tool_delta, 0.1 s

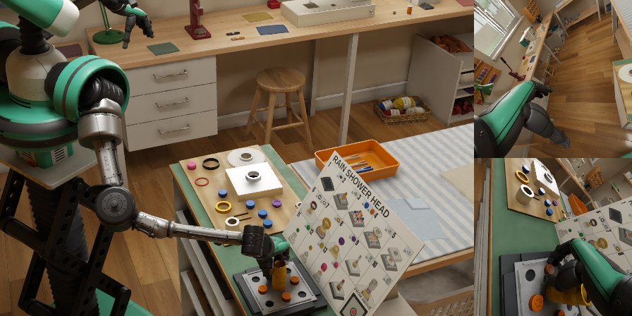R 89 1145 1178, 16 99 -2, 35 -4 94, 23, tips 16 27 125, 24 63 125, 6 66 126, -10 42 57, -22 41 52. L -328 784 1880, 0 100 0, -61 0 -79, 96, tips 15 12 123, 21 -106 124, 4 -106 125, -13 -107 122, -28 -104 102. Base. Camera 1189, 0 56 83, 100 0 0

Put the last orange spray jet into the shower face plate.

R499501495500500500505t500498500i500504500m500502500r500500500l500500500 L500500500 B500500500
